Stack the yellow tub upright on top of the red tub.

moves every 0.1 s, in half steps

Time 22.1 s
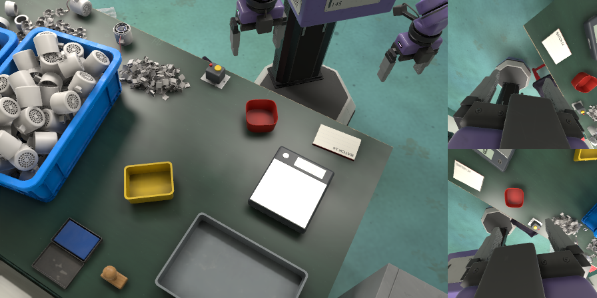C561 R522683421500600500403500476094e487671485 L618706420500600500403500476094e658648494

hold
R491504492
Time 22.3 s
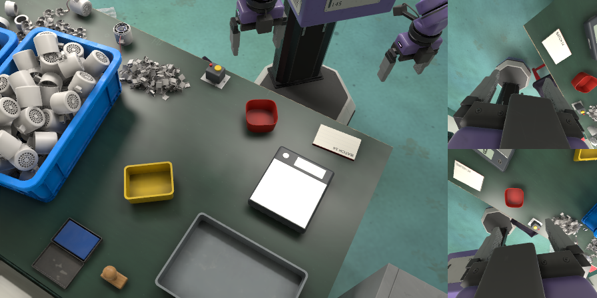C561 R522683421500600500403500476094e487671485 L618706420500600500403500476094e658648494

R478508477497500500500
R459516459493502498500
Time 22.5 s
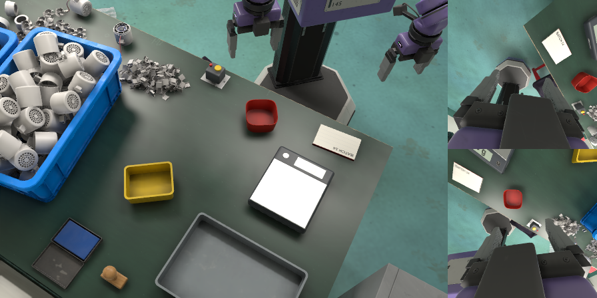C561 R519684419500600499403500476094e487671485 L618706420500600500403500476094e658648494

R442524442490504498500
R430532428486504496500
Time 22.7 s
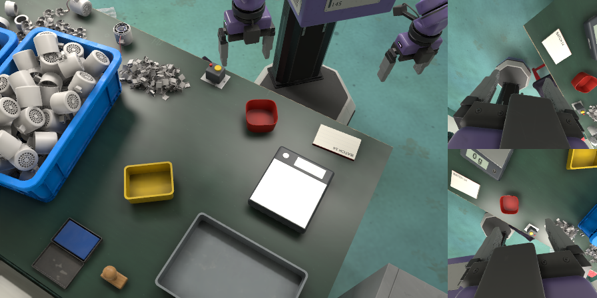C561 R514687413501600496403500478094e487674483 L618706420500600500403500476094e658648494

R422538422482504497497
R421542418479504497500
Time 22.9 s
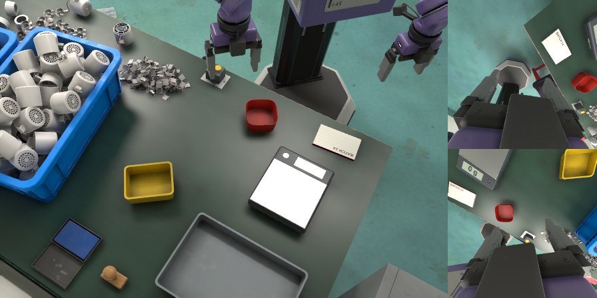C561 R506690406502599490402500479091e486677482 L618706420500600500403500476094e658648494

R418546418479506497487
R420552416479506497500
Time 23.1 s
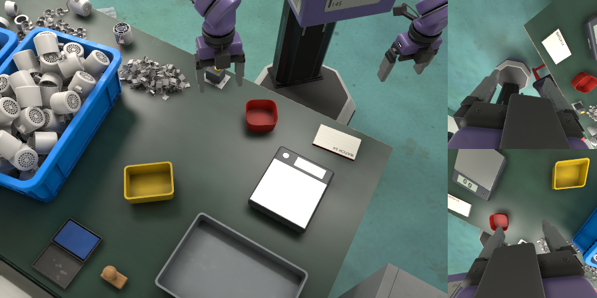C561 R499695399503599484402500480081e485680480 L618706420500600500403500476094e658648494

R421556418476506497491
R423562421476506497500
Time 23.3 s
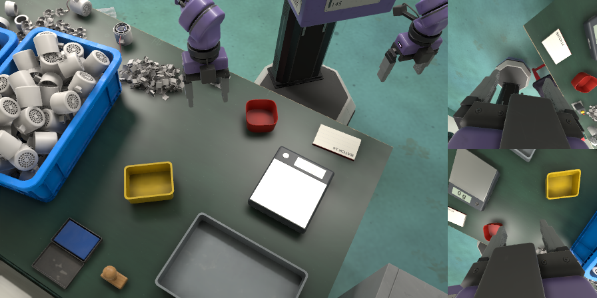C561 R491700391504597477402500482072e485683479 L618706420500600500403500476094e658648494

R426566424476506497490
R429572427476506497500
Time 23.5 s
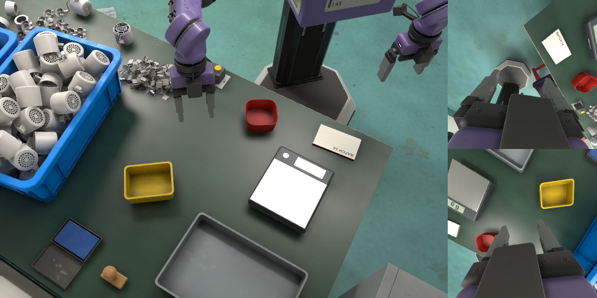C561 R484706384505596471401500484062e485686478 L618706420500600500403500476094e658648494

R433578429476506497490
R438584435476506497500
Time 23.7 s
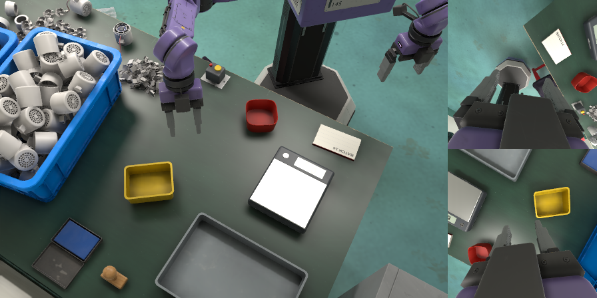C561 R478714378505593464401500486052e484689477 L618706420500600500403500476094e658648494

R443590441479506497500
R451592450482504497500
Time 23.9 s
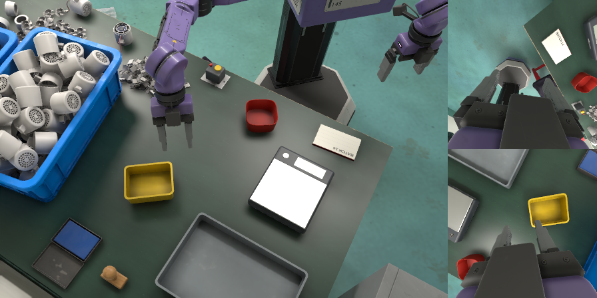C561 R473723373505591459401500488052e484691476 L618706420500600500403500476094e658648494

R460588460485504497500
R472574471
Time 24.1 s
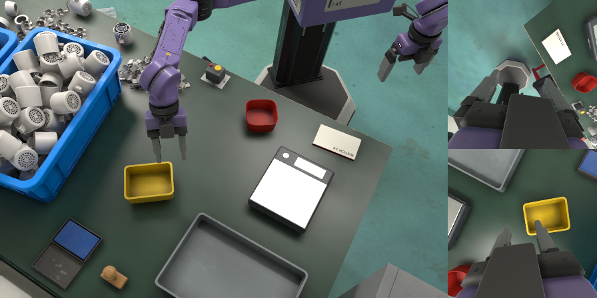C561 R469731369505589455401500489052e485693475 L618706420500600500403500476094e658648494

R481556482494502500497
R491534489497500500497
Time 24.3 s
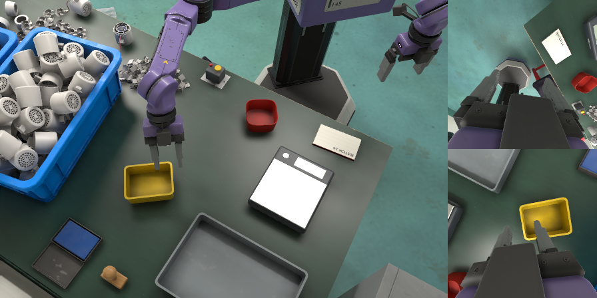C561 R467736368505589454401500489049e485695474 L618706420500600500403500476094e658648494

R496516495
hold
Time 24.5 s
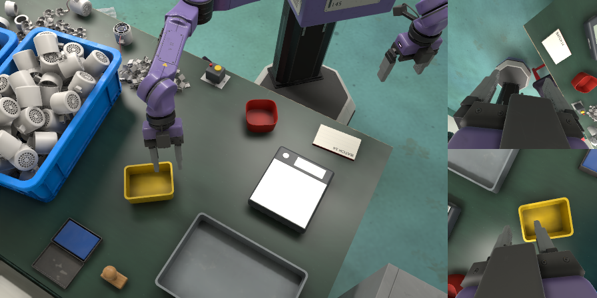C561 R467737367505588454401500489049e485695474 L618706420500600500403500476094e658648494

hold
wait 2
R503520495
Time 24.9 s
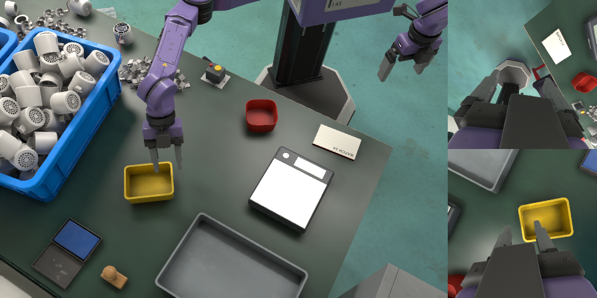C561 R467737367505588453401500489049e485695474 L618706420500600500403500476094e658648494

R504542489
R504558486
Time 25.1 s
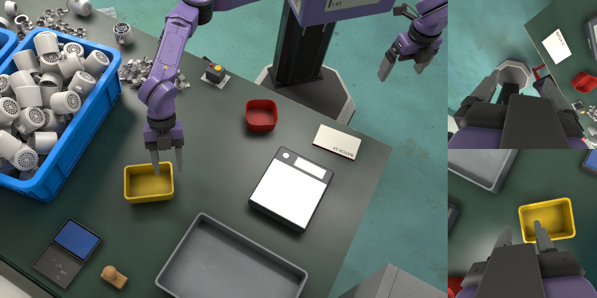C561 R467740366505588453401500489049e485696473 L618706420500600500403500476094e658648494

R504556486498500501500
R504544489
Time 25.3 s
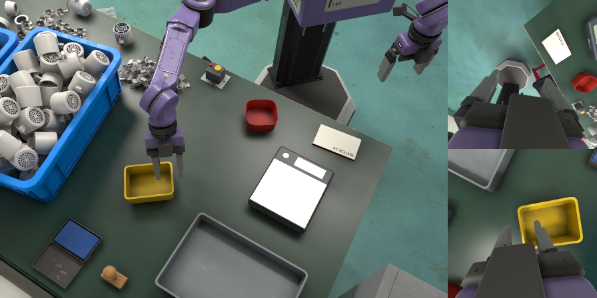C561 R467746365505588453401500489049e486697472 L618706420500600500403500476094e658648494

R505530493
R502516496
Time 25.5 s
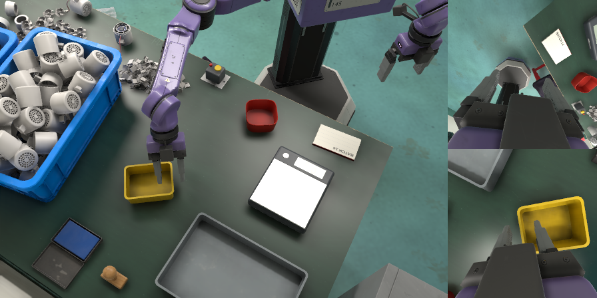C561 R468749364505588453401500489049e486698471 L618706420500600500403500476094e658648494

hold
hold
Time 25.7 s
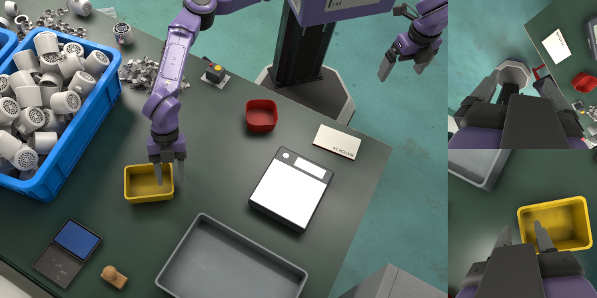C561 R468750364505588453401500489049e487698471 L618706420500600500403500476094e658648494

hold
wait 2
R501500502500500500460
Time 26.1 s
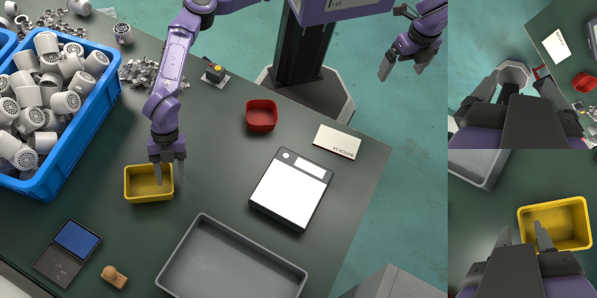C561 R468750364505588453401500489049e487698471 L618706420500600500403500476094e658648494

R501500502500500500460
R500500500500500500460
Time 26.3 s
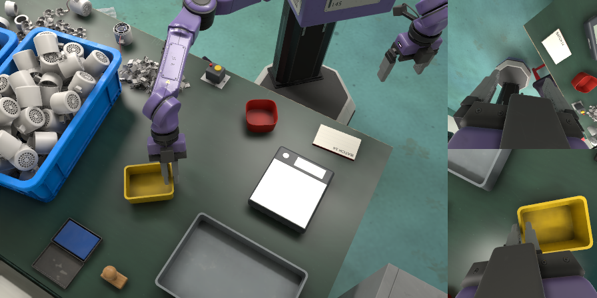C561 R468750364505588453401500489004e487698471 L618706420500600500403500476094e658648494

R500500500500500500484
hold
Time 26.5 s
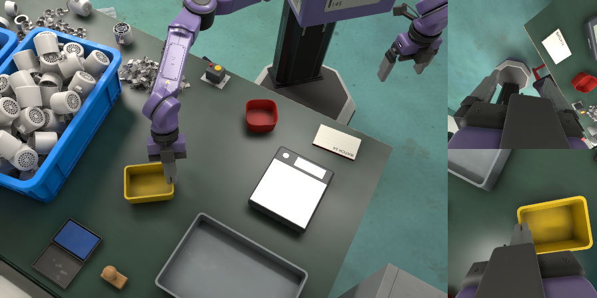C561 R468750364505588453401500489003e487698471 L618706420500600500403500476094e658648494

hold
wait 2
R500484500
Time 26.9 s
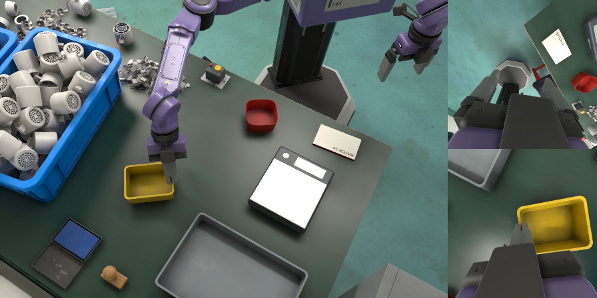C561 R468750364505588453401500489003e487698471 L618706420500600500403500476094e658648494

R501466502
R505440506500498500500
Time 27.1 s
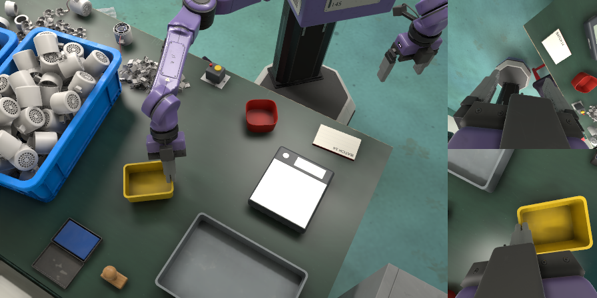C561 R468746364505588453401500489003e487697471 L618706420500600500403500476094e658648494

R513424515500496500500
R533422535500484500500
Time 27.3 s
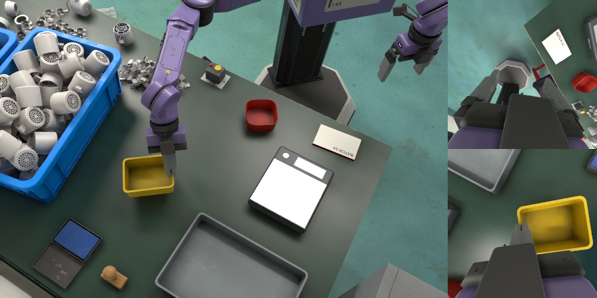C561 R469739366506588453401500487003e486696472 L618706420500600500403500476094e658648494

R554432556500472500500
R565450568500462500500
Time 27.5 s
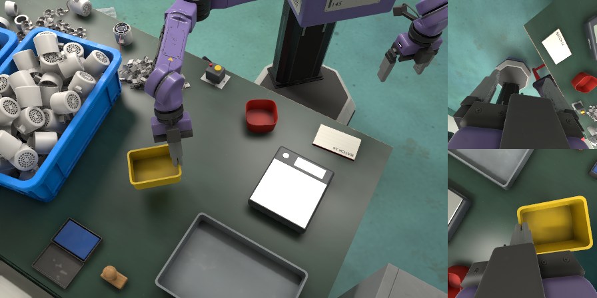C561 R475733371510588453403499478003e483696477 L618706420500600500403500476094e658648494

R567466571502458499500
R566480567503456500500
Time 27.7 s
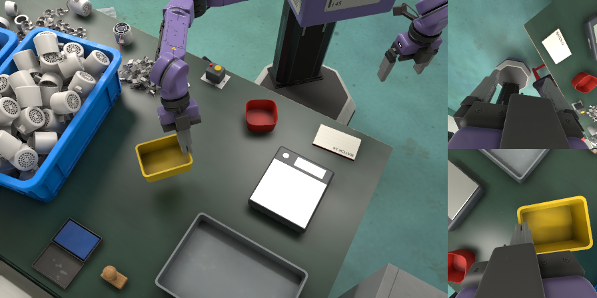C561 R481730377516588455406499465003e480698483 L618706420500600500403500476094e658648494

R563486564503456500500
R561492564502456499500
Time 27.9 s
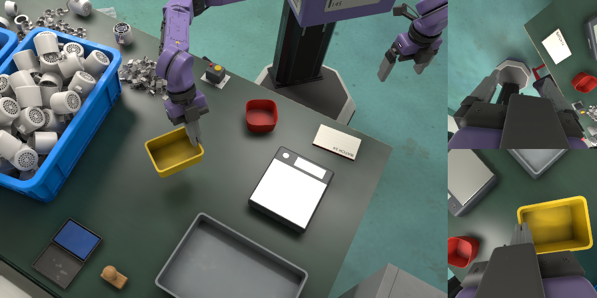C561 R487729383522588458412499452003e478701486 L618706420500600500403500476094e658648494

R558494564502456499500
R556496562502456499500
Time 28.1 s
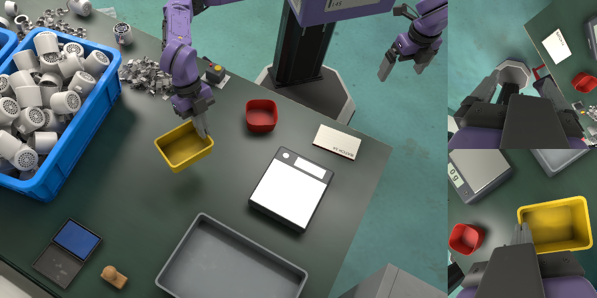C561 R492729389528588462419499441003e477704490 L618706420500600500403500476094e658648494

R557496559500456500500
R555500558502456499500
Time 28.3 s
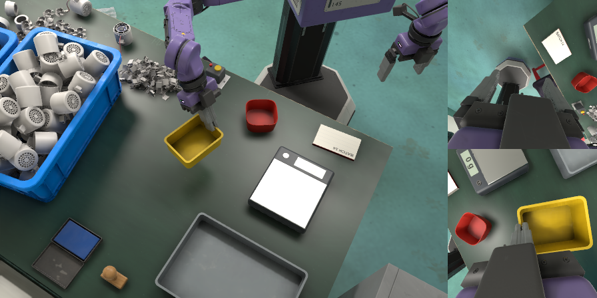C561 R497729394532588466428499430003e477706492 L618706420500600500403500476094e658648494

R554500559502456499500
R552500560502456499500
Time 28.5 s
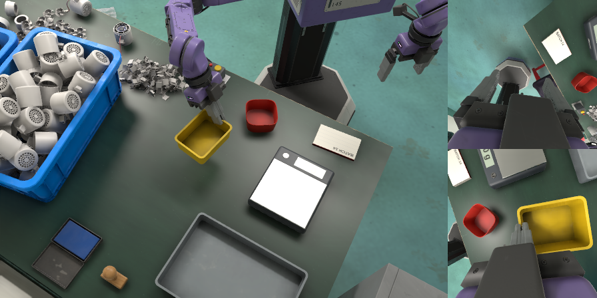C561 R502729399537588471438500421003e476708494 L618706420500600500403500476094e658648494

R554498562500456500500
R555500564500456500500
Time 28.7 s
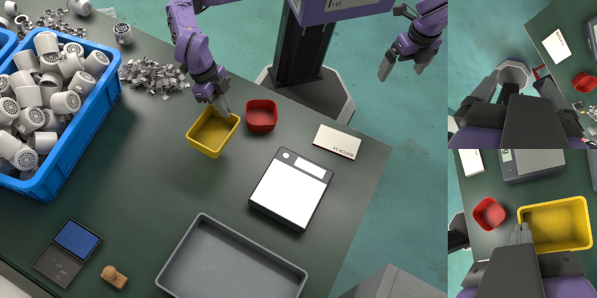C561 R507728405541588476450499414003e476709496 L618706420500600500403500476094e658648494

R556500562500456500500
R556500565502456499500
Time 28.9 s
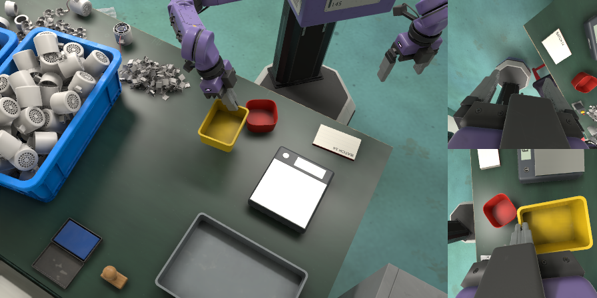C561 R512729411543588481462499407003e476711497 L618706420500600500403500476094e658648494

R558500567502456499500
R562504571502456499500
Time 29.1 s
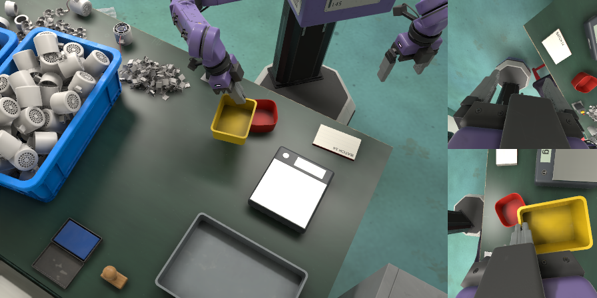C561 R517729417546588488475499403003e475712499 L618706420500600500403500476094e658648494

R565506576500458500500
R564508577502462499500
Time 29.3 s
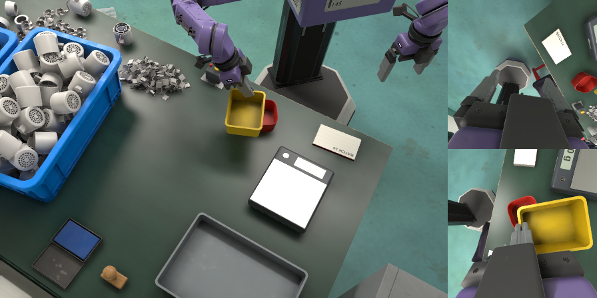C561 R524729423547588494488499401003e475713500 L618706420500600500403500476094e658648494

R559510571502466499500
R548510559502476499500
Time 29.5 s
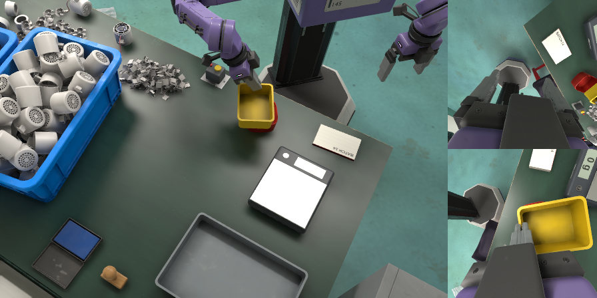C561 R529730430547588499498500400003e475715502 L618706420500600500403500476094e658648494

R537510542
R521506524
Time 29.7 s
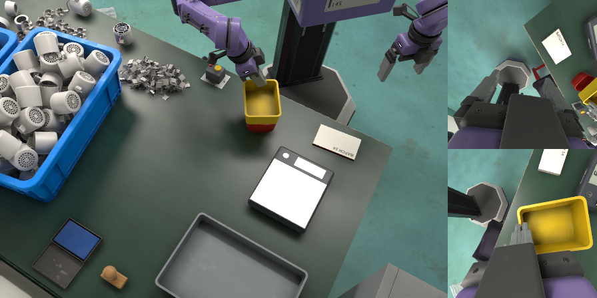C561 R532731433548588500501500400003e475716503 L618706420500600500403500476094e658648494

R509502511500498500500
hold
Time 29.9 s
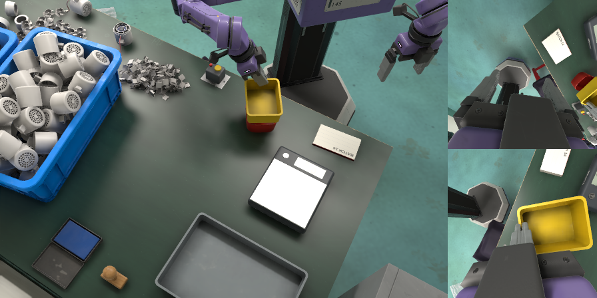C561 R533731434548588501502500400003e475716504 L618706420500600500403500476094e658648494

hold
hold
R502508499
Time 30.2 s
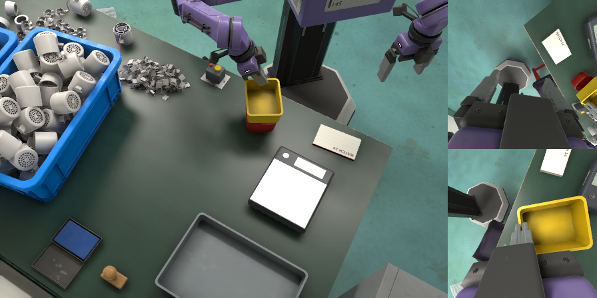C561 R533731434548588501502500400003e475716504 L618706420500600500403500476094e658648494

R503518500
R504526502
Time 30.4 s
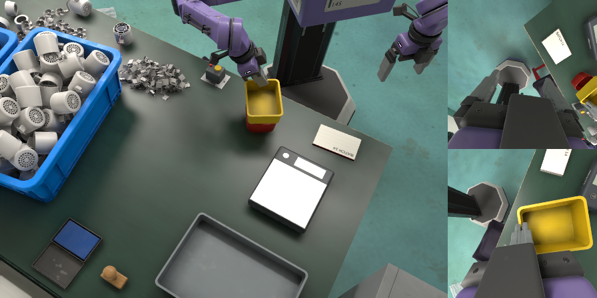C561 R533733434548588501502500400003e475717504 L618706420500600500403500476094e658648494

R504528502
R503526500
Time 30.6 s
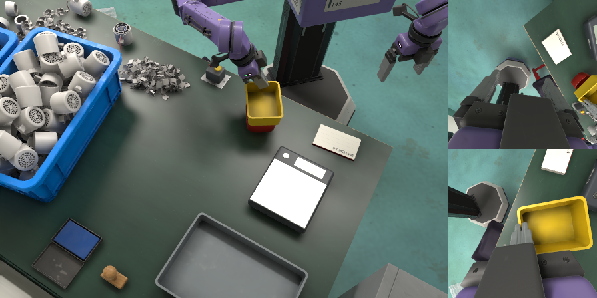C561 R533735434548588501502500400003e476717505 L618706420500600500403500476094e658648494

R500522500
R500516500
